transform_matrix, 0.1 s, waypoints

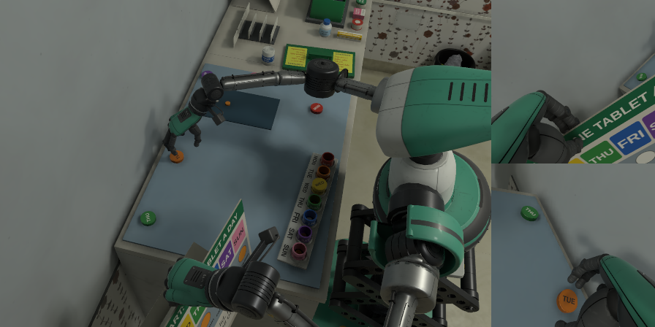R 712 -74 80, -2 1 -100, 80 60 -1, 55, tips 15 12 124, 24 82 125, 6 82 125, -10 40 66, -21 39 59. L 494 461 365, 14 -3 -99, -97 20 -14, 0, tips 14 -39 124, 23 -53 125, 5 -53 124, -10 -43 56, -22 -42 51. Base. Camera 335 755 1172, 13 -59 -79, -97 -25 2
right matrix: -0.601 0.799 -0.025 0.712 0.799 0.602 0.012 -0.074 0.024 -0.012 -1.000 0.080; gripper: 0.055; thumb: 0.015 0.012 0.124; index: 0.024 0.082 0.125; middle: 0.006 0.082 0.125; ring: -0.010 0.040 0.066; little: -0.021 0.039 0.059
left matrix: -0.201 -0.970 0.136 0.494 -0.980 0.199 -0.025 0.461 -0.003 -0.138 -0.990 0.365; gripper: 0.000; thumb: 0.014 -0.039 0.124; index: 0.023 -0.053 0.125; middle: 0.005 -0.053 0.124; ring: -0.010 -0.043 0.056; little: -0.022 -0.042 0.051
base: 0.000 0.000 0.000

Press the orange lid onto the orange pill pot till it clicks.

right matrix: -0.530 0.848 -0.008 0.743 0.848 0.530 0.003 -0.075 0.007 -0.005 -1.000 0.066; little: -0.021 0.040 0.058
left matrix: -0.200 -0.970 0.140 0.494 -0.980 0.199 -0.022 0.460 -0.006 -0.142 -0.990 0.366; gripper: 0.001; thumb: 0.015 -0.050 0.120; index: 0.022 -0.047 0.122; middle: 0.005 -0.046 0.121; ring: -0.010 -0.042 0.056; little: -0.021 -0.042 0.051
base: 0.000 -0.001 0.000
